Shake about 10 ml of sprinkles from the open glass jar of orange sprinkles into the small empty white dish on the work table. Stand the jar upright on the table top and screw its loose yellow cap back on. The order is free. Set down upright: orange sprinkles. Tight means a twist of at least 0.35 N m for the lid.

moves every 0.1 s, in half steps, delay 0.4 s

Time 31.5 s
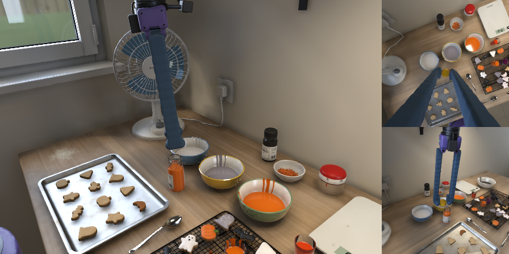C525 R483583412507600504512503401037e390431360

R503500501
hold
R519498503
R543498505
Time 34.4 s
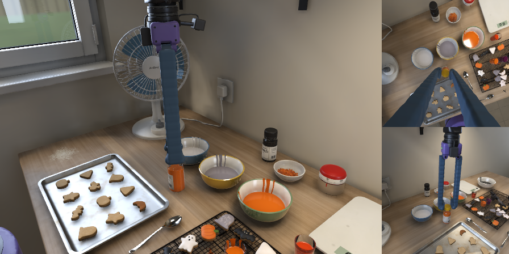C525 R485591408500600500512500401037e401433364

R500506500
R500512500500506500500
R500510500500534500500
R500508500500566500500
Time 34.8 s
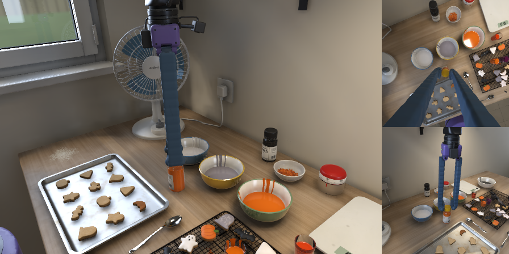C525 R485592408500600500512500401037e401433364

R500510500500580500500
R500510500500584500500
R500510500500584500500
R500510500500584500500
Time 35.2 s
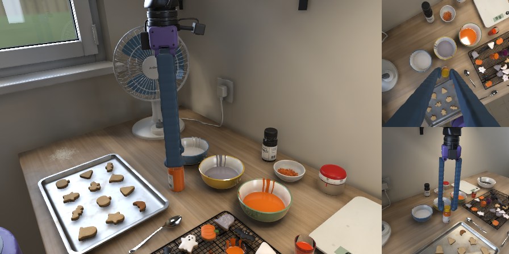C525 R485593408500600500495500400037e401434365

R500512500500582500500
R500512500500584500500
R502512499500584500500
R502514499500582500500
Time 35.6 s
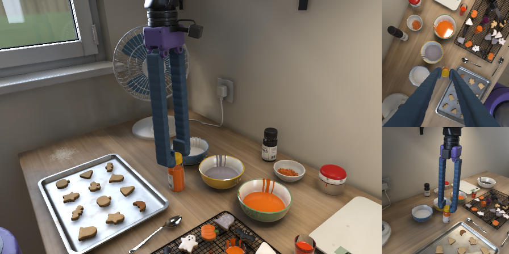C525 R485593408500600500438500421037e401434365

R500514500500584500500
R500514500499584498500
R500514500499582498500
R502516499500584500500
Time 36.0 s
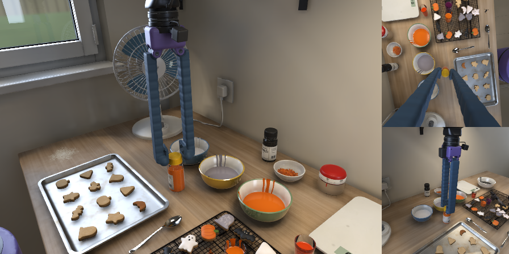C525 R485593408500600500407500464037e402434365

R502516499500584500500
R500516500500584500500
R500516500497582499500
R502518499498582501500
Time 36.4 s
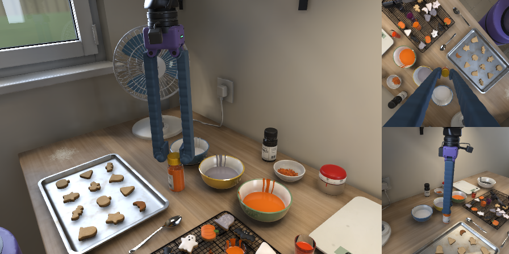C525 R485593408500600500403500524037e401434365

R502518499500584500500
R499518498499584498500
R500520500497582499500
R500520500498584501500
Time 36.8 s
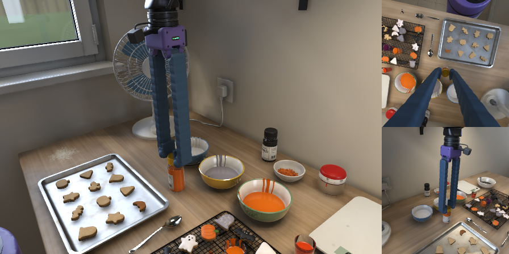C525 R485593408500600500441500581037e402434365

R500520500498584501500
R499520498500584500500
R499524498500570500500
R500528500499554503500
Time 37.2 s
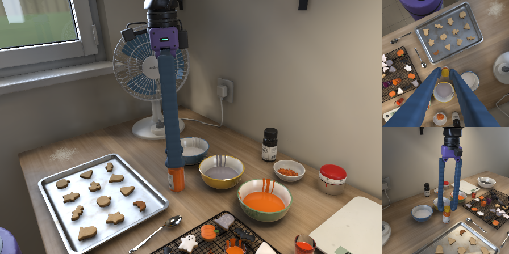C525 R485593408500600500499500600037e401434365

R500530500498556501500
R500530500498570501500
R499530498500580500500
R500532500501582502500
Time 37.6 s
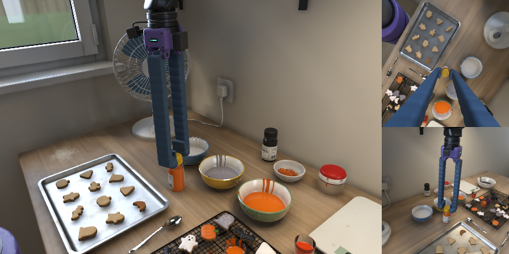C525 R485593408501600501552499586037e401434365

R500532500501584502500
R500532500500584500500
R497534497498584501500
R497534497499584503500
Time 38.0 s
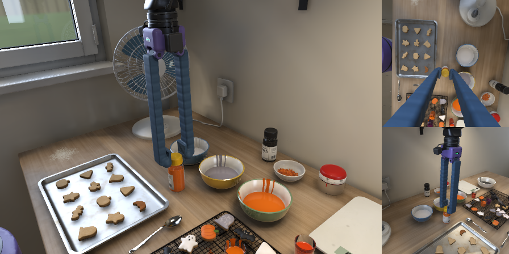C525 R485593408501600500584499555037e402434365

R497534497499564503500
R497534497499532503500
hold
hold
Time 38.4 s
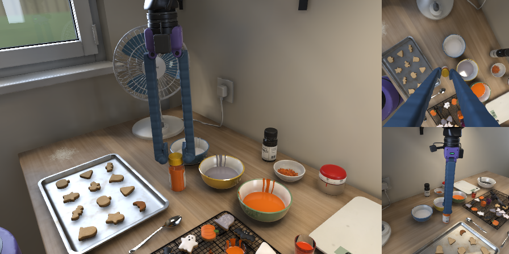C525 R486593408501600500599499490037e402434365

R495524498
R495514498
R495506498
R497502497499500503527
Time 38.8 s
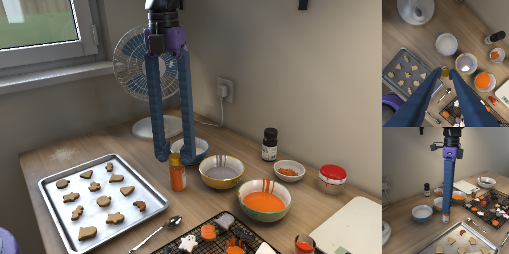C525 R486593408501600500595500470037e402434365

R497500497
hold
R500500500
R500494500
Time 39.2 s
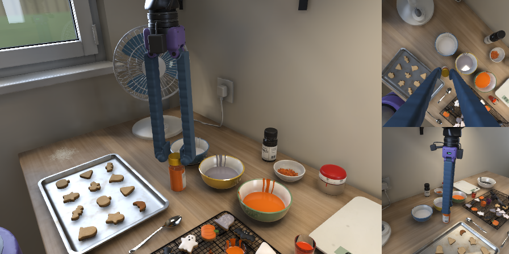C525 R485593408501600500595499469037e401434365

R500474500
R500448500
R499424498
R500410500
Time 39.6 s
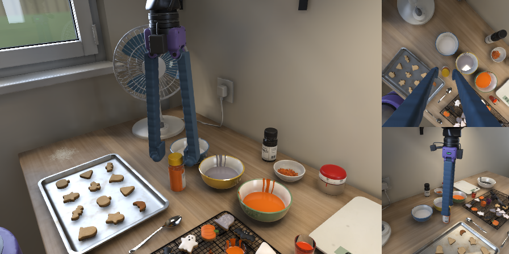C525 R485594408500600500595500469064e402434365

R500412500
R500424500
R499456498
hold
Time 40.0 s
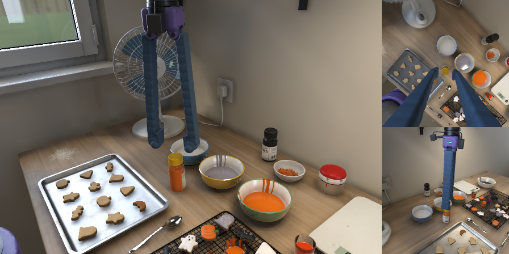C525 R485581408500600500595500469064e398433363

hold
hold
hold
hold
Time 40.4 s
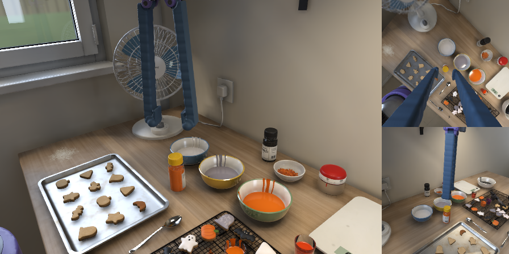C525 R485568408500600500595500469064e393431360

hold
R502500499
hold
hold
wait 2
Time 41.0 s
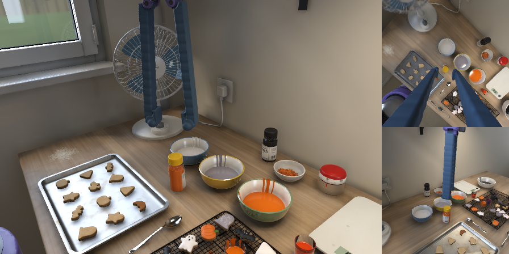C525 R485569408500600500595500469064e393432361

hold
hold
hold
hold
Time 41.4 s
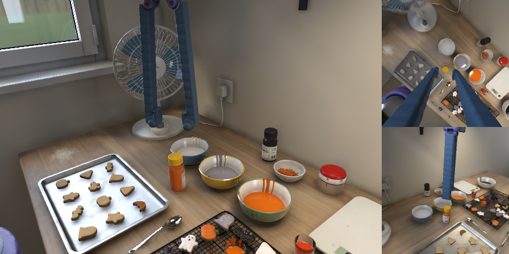C525 R485569408500600500595500469064e394432361

hold
hold
hold
hold
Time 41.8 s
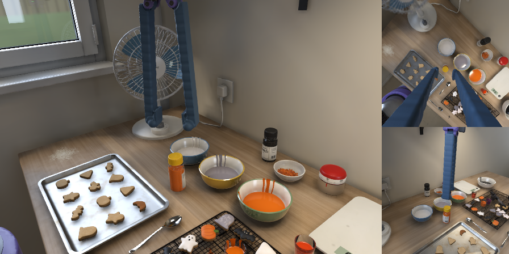C525 R485569408500600500595500469064e394432361

done
